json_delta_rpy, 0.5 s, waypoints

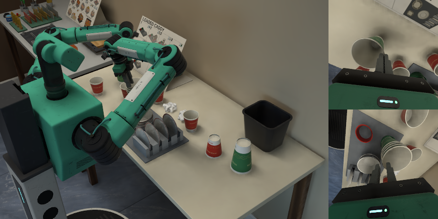R 458 137 205, 18 -14 -97, 86 50 9, 18. L 609 381 141, -2 11 -99, 18 -98 -11, 1. Camera -394 -1207 1191, 50 64 -59, 77 -64 -5

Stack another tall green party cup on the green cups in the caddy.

{"right": {"position": {"x": 19.3, "y": -97.1, "z": 9.8}, "rotation": {"roll": 2.2, "pitch": 0.0, "yaw": -7.5}, "grip": 0.32}, "left": {"position": {"x": -9.1, "y": -28.0, "z": 71.2}, "rotation": {"roll": -0.1, "pitch": 0.0, "yaw": 0.5}, "grip": 0.00}}
